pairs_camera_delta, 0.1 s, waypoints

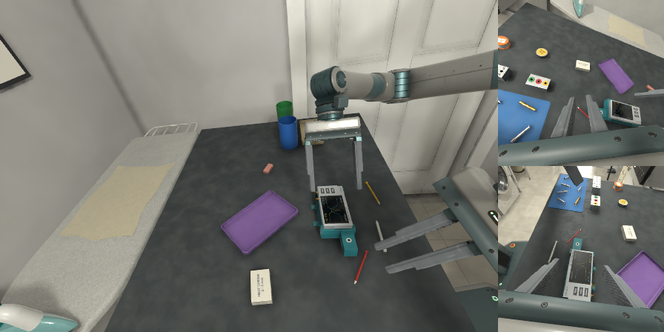R 219 50 607, 8 100 2, -98 7 19, 100. L 230 146 386, -47 56 68, -24 -83 51, 24. Camera 563, -18 -76 -62

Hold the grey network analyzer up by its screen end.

R: position x=+1 y=+19 z=+0 rotation rx=+0.1 ry=+0.4 rz=+0.3 | L: position x=-1 y=+0 z=+1
